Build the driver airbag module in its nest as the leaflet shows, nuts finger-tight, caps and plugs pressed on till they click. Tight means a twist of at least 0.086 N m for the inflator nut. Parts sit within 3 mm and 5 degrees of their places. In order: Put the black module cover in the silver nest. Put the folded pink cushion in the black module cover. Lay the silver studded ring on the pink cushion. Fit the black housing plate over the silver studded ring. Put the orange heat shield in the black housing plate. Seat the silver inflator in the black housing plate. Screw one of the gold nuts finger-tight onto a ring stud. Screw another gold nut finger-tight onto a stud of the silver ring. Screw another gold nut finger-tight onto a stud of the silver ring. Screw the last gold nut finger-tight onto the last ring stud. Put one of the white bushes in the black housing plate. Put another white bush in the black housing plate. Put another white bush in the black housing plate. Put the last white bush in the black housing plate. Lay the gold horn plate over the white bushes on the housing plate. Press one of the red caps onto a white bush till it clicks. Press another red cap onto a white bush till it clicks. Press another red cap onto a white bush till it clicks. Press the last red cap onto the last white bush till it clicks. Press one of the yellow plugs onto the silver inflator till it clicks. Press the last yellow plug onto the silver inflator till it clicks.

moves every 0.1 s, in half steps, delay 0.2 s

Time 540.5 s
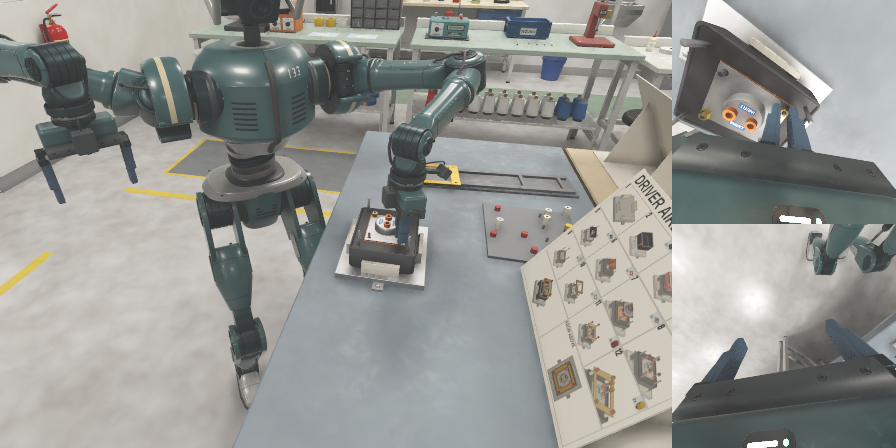C534 R392594417500600500579500562110e332547460 L534633434500600500517500401010e572562498

L500500500500526500500
L500500500500572500500
L500500500500606500500
L500500500500620500500
L500500500500620500500
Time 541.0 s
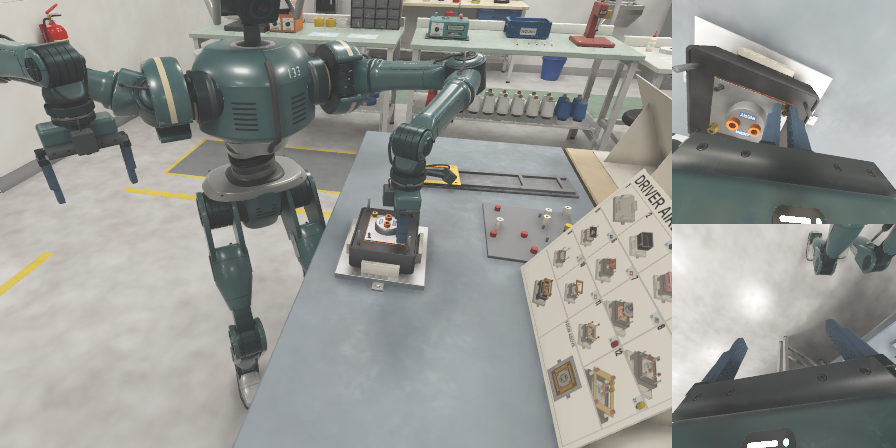C534 R392594417500600500579500562110e332547460 L534633434500600500484500401010e572562498

L500500500498620499500e500500500
L500500500498622499500
L500500500500622497500
L500500500500620497500
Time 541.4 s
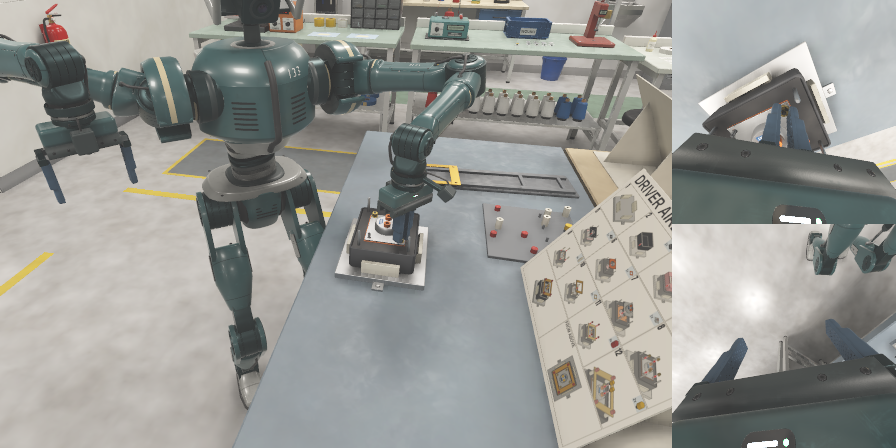C534 R392594417500600500579500562110e332547460 L534633434500600500414500448010e572564498

L500500500500622500500
L500500500500622500500e500502500
L500500500500622500500
L500500500498620499500
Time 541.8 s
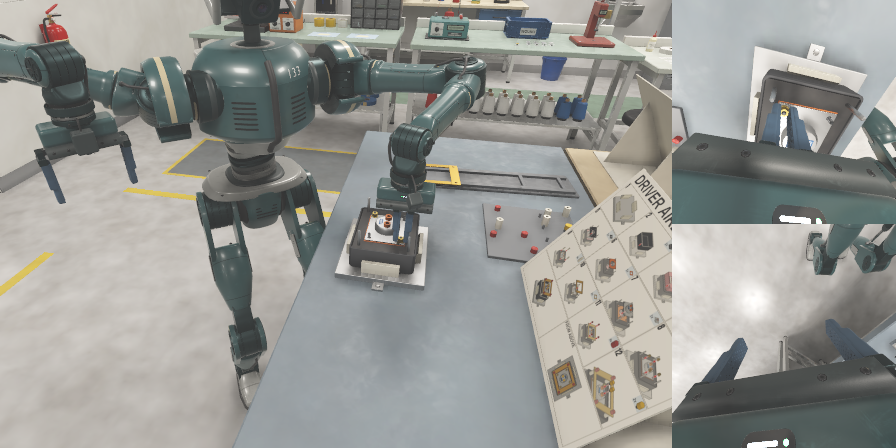C534 R393594417500600500579500562110e332547460 L534633434500600500406500533010e572565498

L500500500498620499500
L500500500500620497500
L500500500501620498500e500498500
L500500500501622498500
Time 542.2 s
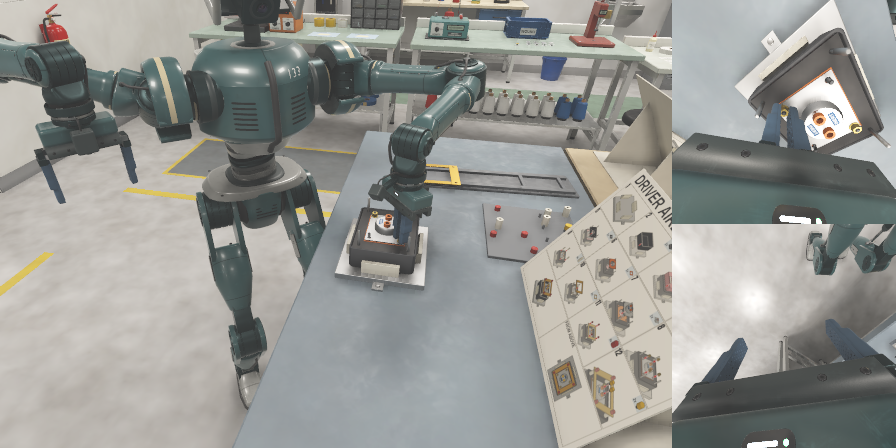C534 R393594417500600500579500562110e332547460 L534633434500600500464500593010e573566498

L500500500500622500500
L500500500500620500500
L500500500498622499500
L500500500498596499500e500500500
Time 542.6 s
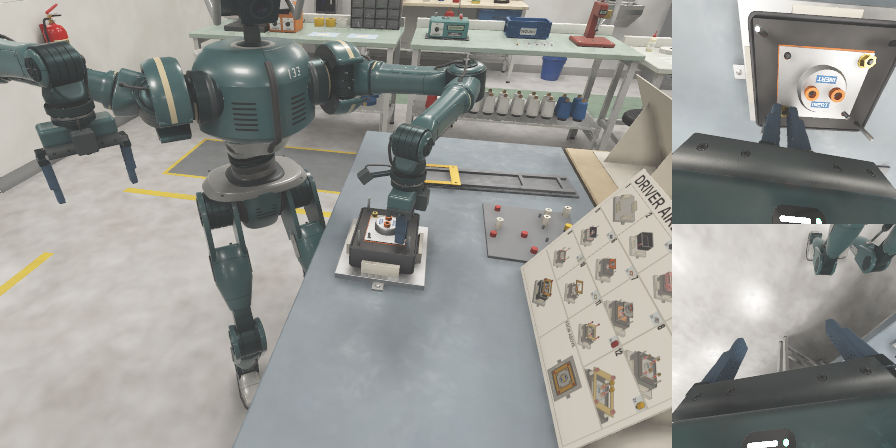C534 R392594417500600500579500562110e332547460 L534633434500600500548500588010e573567498

L500500500500552500500
hold
hold
hold
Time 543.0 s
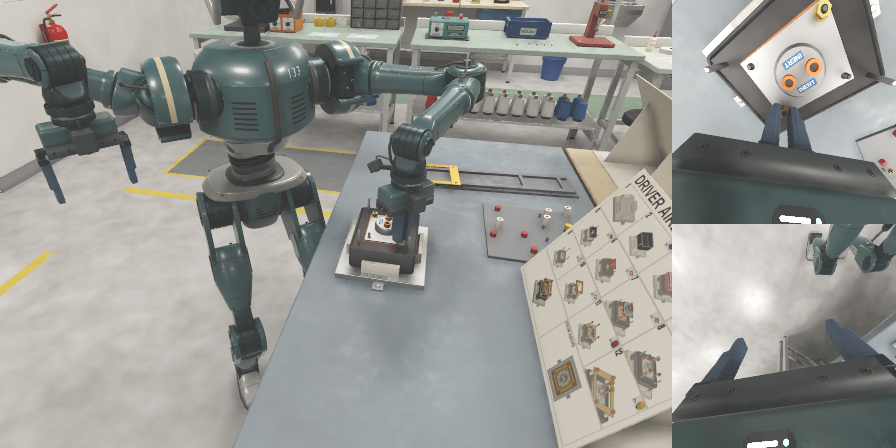C534 R392594417500600500579500562110e332547460 L534633434500600500586500551011e573567498

L500500500500500500510
L500500500500500500507
hold
hold
hold
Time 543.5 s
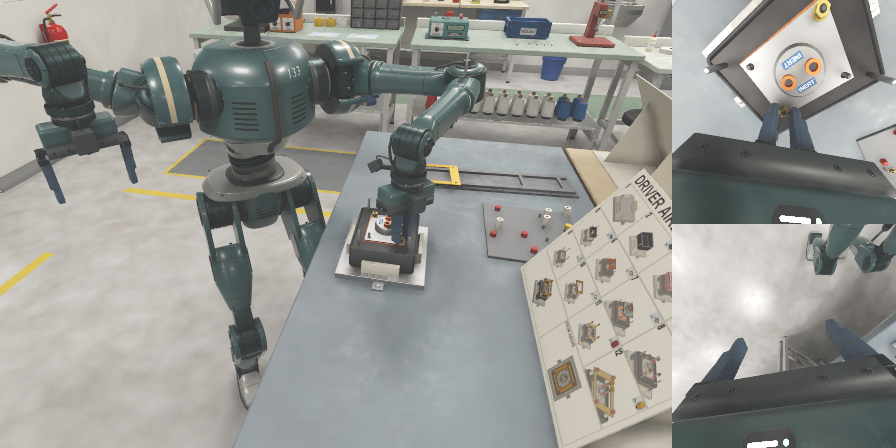C534 R393594417500600500579500562110e332547460 L534633434500600500586500551018e573567498

hold
L500480500500500500504
L500460500
L500440503
L502434501500494500500
L506450502498466499500
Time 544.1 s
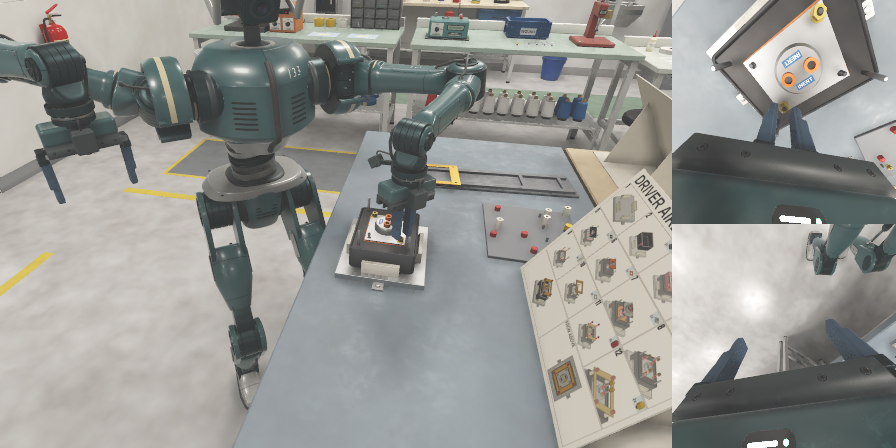C534 R393594417500600500579500562110e332547460 L534629434500600500586500550018e573566498

L513474502500436497500e498476506
L518492503498424496500
L518498503498422496500
L517502504498418496500
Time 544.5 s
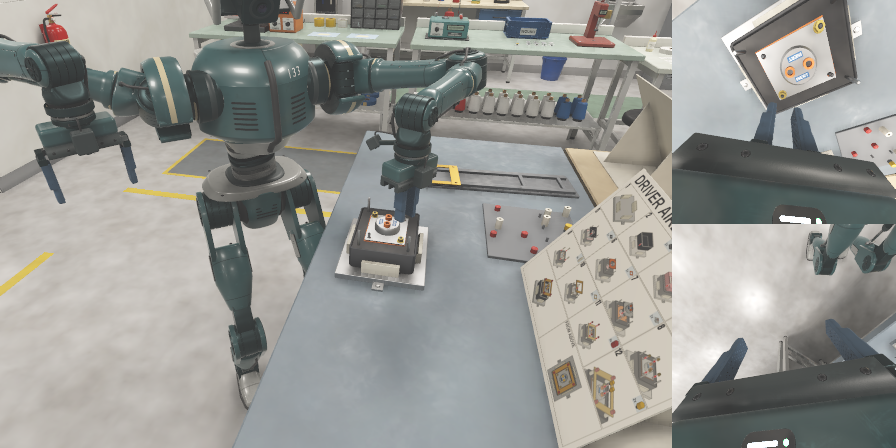C534 R392594417500600500579500562110e332547460 L536619435501600499572500569022e573561500

L519500504498412496500
L521500505498410496500
L521502508501410496500
L521502508502408497500e499490502
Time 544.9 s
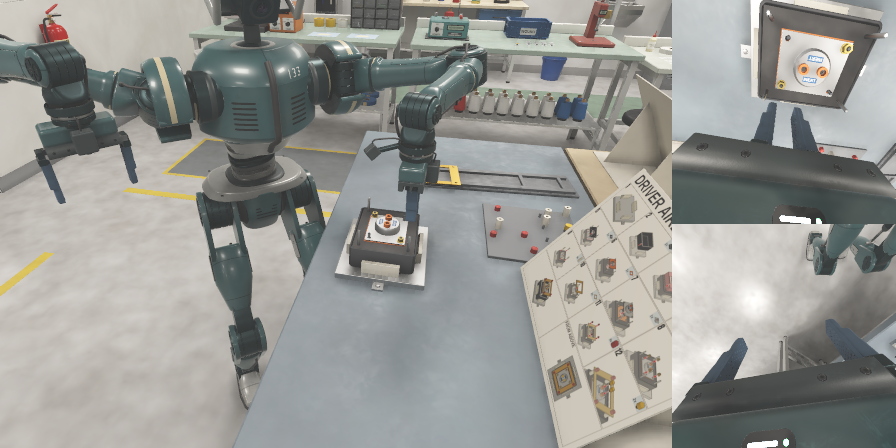C534 R392594417500600500579500562110e332547460 L539619435505600499521500598022e573559501

L521502508502408497500e499488504
L523502509501408496500
L522502510503408495500
L522502510504408498500
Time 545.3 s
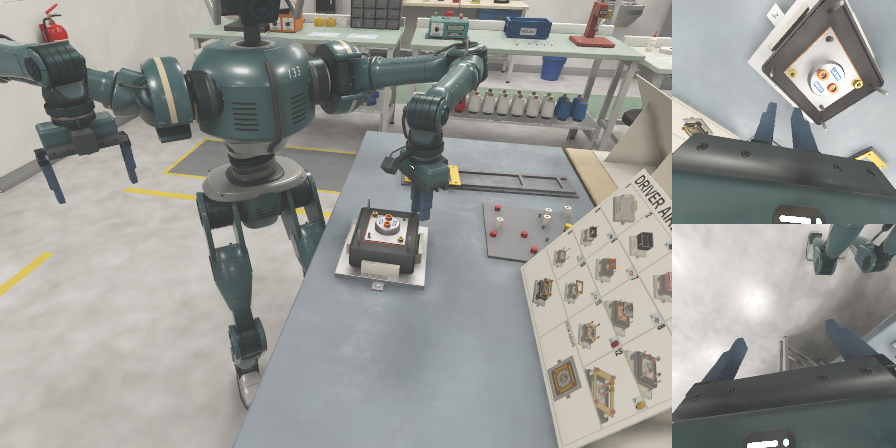C534 R392594417500600500579500562110e332547460 L544619437507600504457499590022e573558502

L525502510504408498500
L526502511506408499500
L526500511506410499500e503496510
L528502509506410499500e504494512
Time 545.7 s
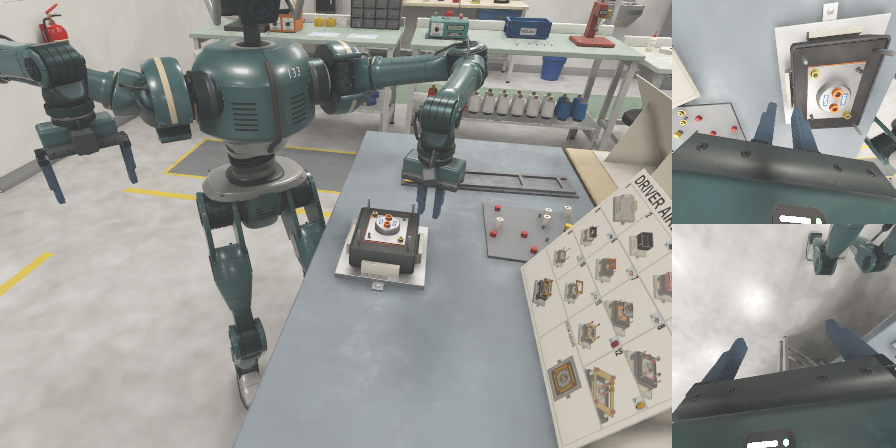C534 R392594417500600500579500562110e332547460 L549619439505599510410500544022e573558503

L530500509504408501500
L533502509506408502500
L535502510505408503500
L539504508505408503500
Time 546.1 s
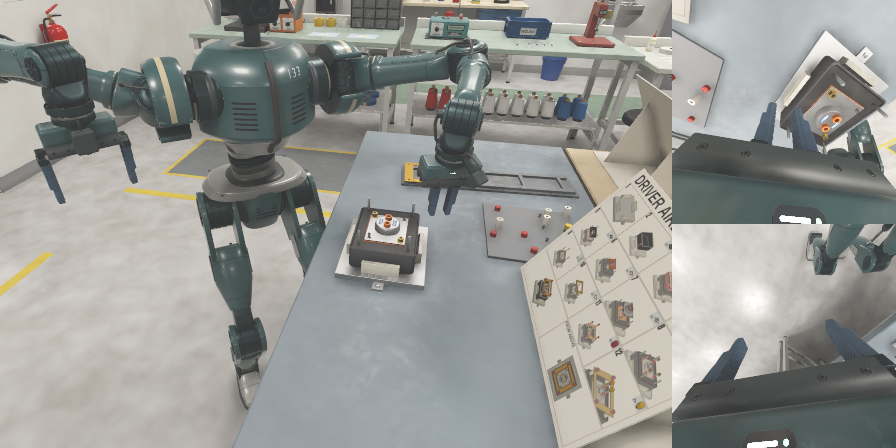C534 R392594417500600500579500562110e332547460 L555620441497599515402500480022e574557506

L541504507505410503500
L545506505504408505500e509504529
L549506503502410504500e508500530
L556506500502410504500
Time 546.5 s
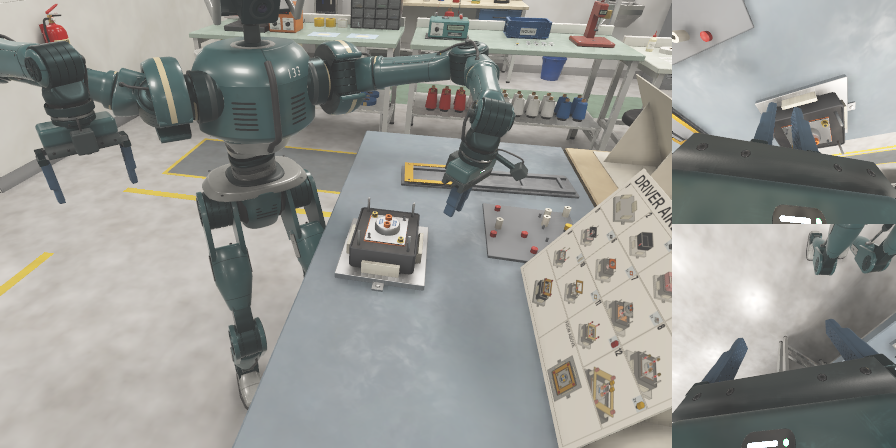C534 R392594417500600500579500562110e332547460 L563620443485598512435500424022e577559511

L562508499501410506500
L567512498501410506500
L573514497498408506500
L579516495498408506500
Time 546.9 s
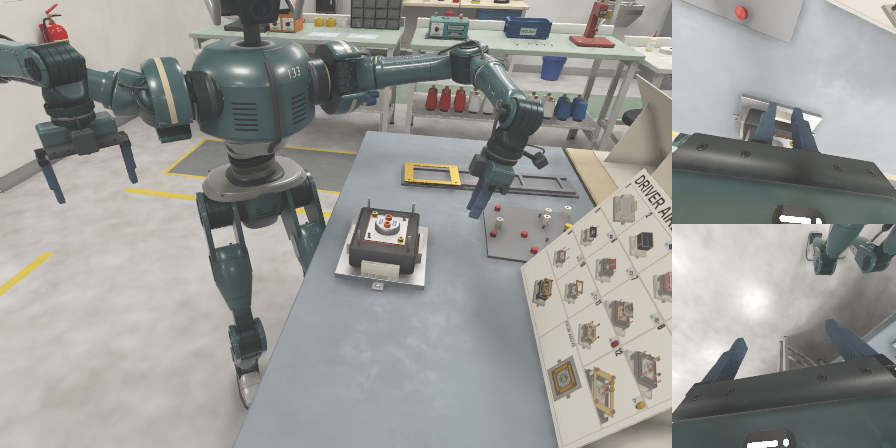C534 R392594417500600500579500562110e332547460 L574622443477597501495500400022e578560517

L588520493498408506500
L597524490498408503500
L603526489498410503500e501510496
L606528489496414502500e500508483
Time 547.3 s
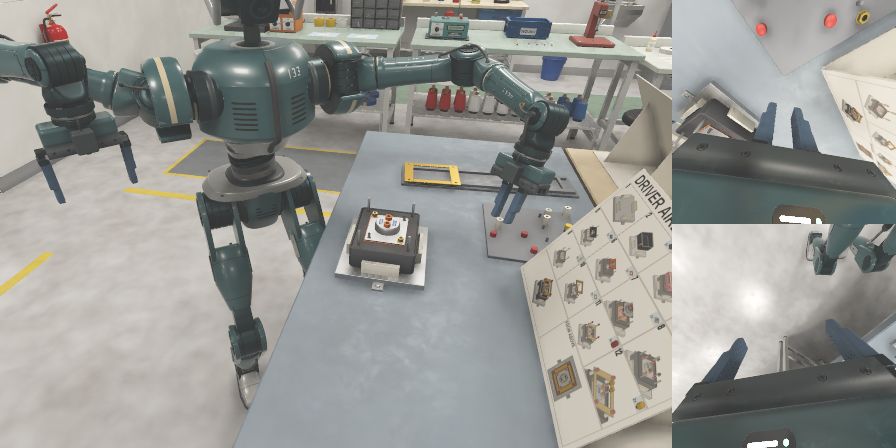C534 R392594417500600500579500562110e332547460 L591625442478596485558500419022e580563522

L606530489496420502500
L588532489496436502500
L566532493497452500500
L538532495498472499500
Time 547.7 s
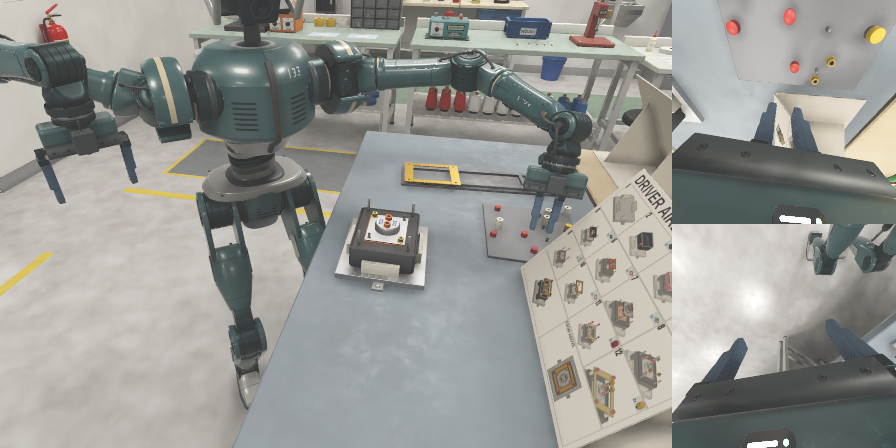C534 R392594417500600500579500562110e332547460 L613631440490596472595500468022e579566519

L517530497498488499500
L502518497
hold
hold
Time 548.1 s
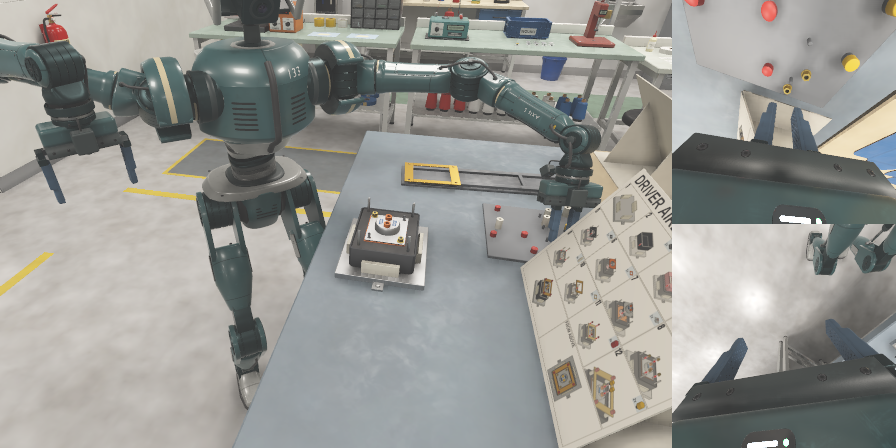C534 R392594417500600500579500562110e332547460 L622637439497595469600500491022e579570514

hold
hold
L502510501502478501500
L503520502502458501500
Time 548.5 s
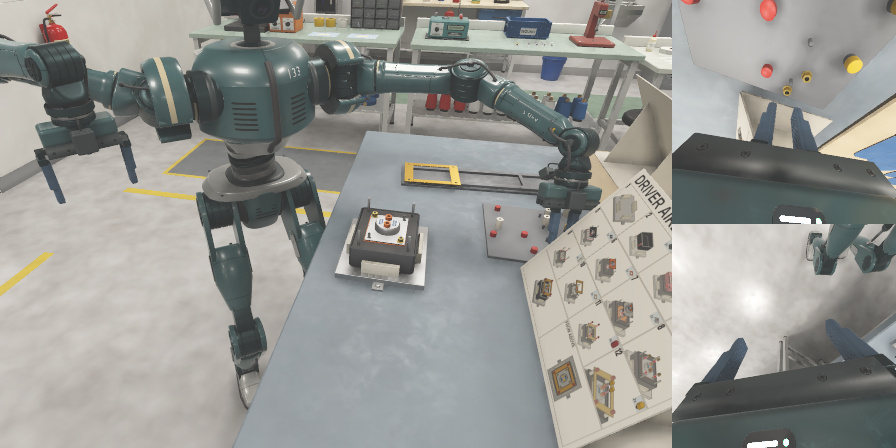C534 R392594417500600500579500562110e332547460 L622638439497595469600500491022e579570514

L503530502500460500500
L503536502500474500500
L500536503500488500500
L500528500
